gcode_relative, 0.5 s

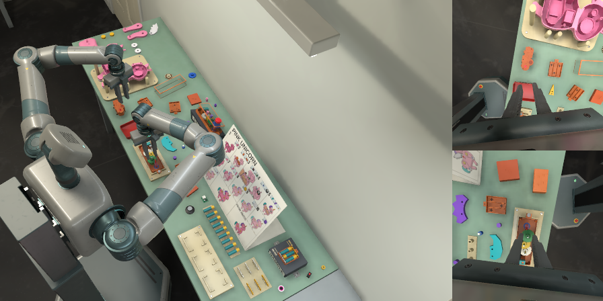R 440 139 880, -2 -6 -100, -97 26 0, 24. L 515 431 955, -1 0 -100, 100 10 -1, 27. Base. Camera -102 -816 2421, 42 40 -81, 72 -69 4

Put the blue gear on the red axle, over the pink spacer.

T1 G91 G1 X-1.1 Y-99.5 Z31.7 A0.9 B-0.2 C0.0 S23.8
T2 G91 G1 X111.3 Y-4.3 Z-15.7 A0.0 B-0.1 C29.9 S26.8
